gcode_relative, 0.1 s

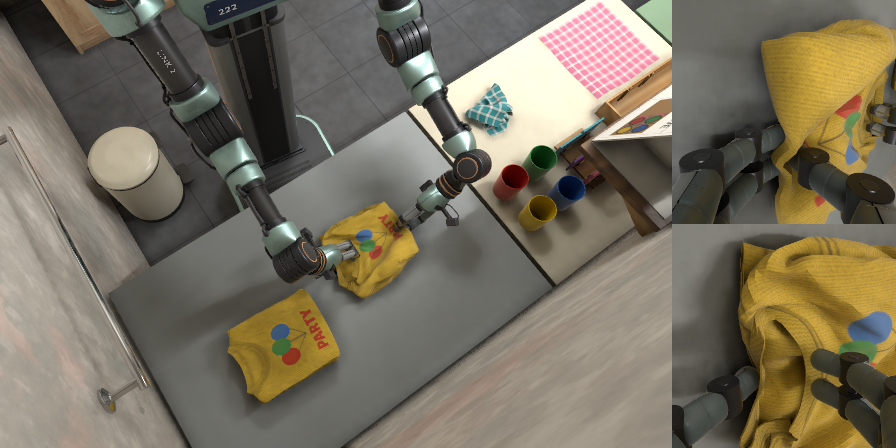R 532 -41 28, -3 47 -88, -7 88 47, 35, tips 0 -25 143, 12 27 145, -12 27 145. L 519 133 28, 5 -68 -73, 5 -73 69, 0, tips 0 8 147, 12 -6 148, -12 -6 149. Base. Camera 802 -203 1197, -29 16 -94, 45 89 1

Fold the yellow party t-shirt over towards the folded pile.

T1 G91 G1 X0.1 Y1.5 Z-0.3 A0.2 B0.1 C0.0 S26.2
T1 M100 (thumb) 0.0 -2.4 1.1
T1 M100 (index) 0.0 2.3 0.7
T1 M100 (middle) 0.0 2.1 0.7
